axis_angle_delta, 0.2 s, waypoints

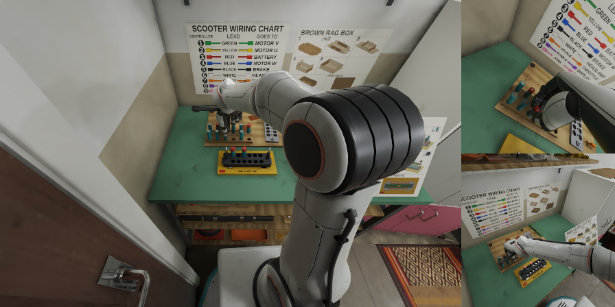R 650 145 77, -1 0 -100, 100 -6 -1, 7, tips 22 53 176, 33 80 178, 9 82 177, -14 57 89, -30 56 81. Base. Camera 20 153 635, 66 -4 -75, -5 -100 0

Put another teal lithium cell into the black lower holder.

position: 0.0 0.0 1.1; gripper: 0.0; thumb: 0.1 1.9 -0.6; index: -0.2 -0.9 -0.3; middle: -0.1 -1.0 -0.4; ring: 0.0 0.1 -0.4; little: 0.1 0.0 -0.3
base: 0.0 0.0 0.0
